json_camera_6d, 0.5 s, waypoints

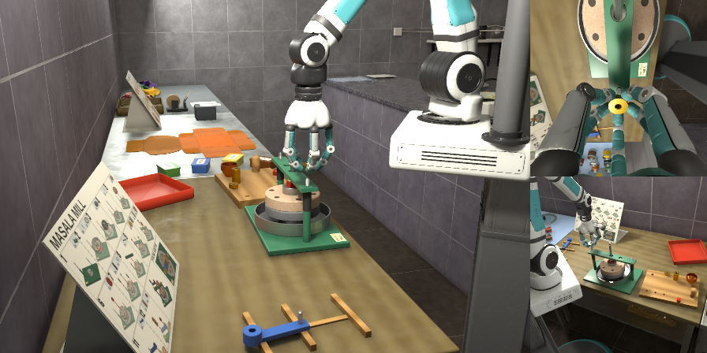R 96 -27 1138, 1 95 30, 75 19 -64, 24, tips 0 -21 146, 19 -6 147, 12 16 146, -12 15 147, -19 -6 147. Base. Camera 1375, -1 -95 -30
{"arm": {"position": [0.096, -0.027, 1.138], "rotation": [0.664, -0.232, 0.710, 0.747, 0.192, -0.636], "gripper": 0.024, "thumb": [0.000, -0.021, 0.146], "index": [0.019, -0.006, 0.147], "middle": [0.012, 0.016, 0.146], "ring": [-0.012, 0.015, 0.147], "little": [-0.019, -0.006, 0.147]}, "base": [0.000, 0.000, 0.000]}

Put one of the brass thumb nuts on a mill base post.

{"arm": {"position": [0.098, -0.014, 1.143], "rotation": [0.665, -0.234, 0.709, 0.747, 0.189, -0.638], "gripper": 0.009, "thumb": [0.000, -0.009, 0.140], "index": [0.001, 0.002, 0.137], "middle": [0.002, 0.002, 0.137], "ring": [0.000, 0.000, 0.137], "little": [0.000, 0.000, 0.136]}, "base": [0.000, 0.000, 0.000]}
